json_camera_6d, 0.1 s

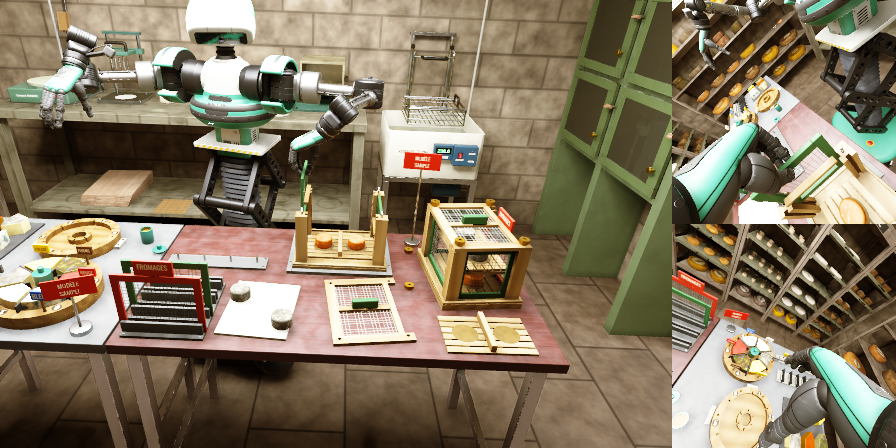R -724 -291 1252, -3 88 47, -29 44 -85, 96, tips 15 -12 123, 21 106 124, 4 106 125, -13 107 122, -28 104 102. L -93 -156 1323, -8 88 48, 98 16 -13, 3, tips 15 -37 125, 21 -56 126, 4 -54 125, -12 -51 122, -28 -51 109. Base. Camera 766, 3 -88 -47
{"right": {"position": [-0.724, -0.291, 1.252], "rotation": [0.956, 0.164, -0.244, -0.292, 0.441, -0.849], "gripper": 0.096, "thumb": [0.015, -0.012, 0.123], "index": [0.021, 0.106, 0.124], "middle": [0.004, 0.106, 0.125], "ring": [-0.013, 0.107, 0.122], "little": [-0.028, 0.104, 0.102]}, "left": {"position": [-0.093, -0.156, 1.323], "rotation": [0.192, -0.456, 0.869, 0.978, 0.158, -0.133], "gripper": 0.003, "thumb": [0.015, -0.037, 0.125], "index": [0.021, -0.056, 0.126], "middle": [0.004, -0.054, 0.125], "ring": [-0.012, -0.051, 0.122], "little": [-0.028, -0.051, 0.109]}, "base": [0.000, 0.000, 0.000]}

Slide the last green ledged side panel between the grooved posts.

{"right": {"position": [-0.724, -0.291, 1.251], "rotation": [0.956, 0.164, -0.244, -0.292, 0.441, -0.849], "gripper": 0.096, "thumb": [0.015, -0.012, 0.123], "index": [0.021, 0.106, 0.124], "middle": [0.004, 0.106, 0.125], "ring": [-0.013, 0.107, 0.122], "little": [-0.028, 0.104, 0.102]}, "left": {"position": [-0.095, -0.120, 1.342], "rotation": [0.192, -0.454, 0.870, 0.978, 0.159, -0.133], "gripper": 0.000, "thumb": [0.014, -0.053, 0.119], "index": [0.020, -0.046, 0.122], "middle": [0.005, -0.052, 0.124], "ring": [-0.012, -0.048, 0.120], "little": [-0.027, -0.051, 0.109]}, "base": [0.000, 0.000, 0.000]}
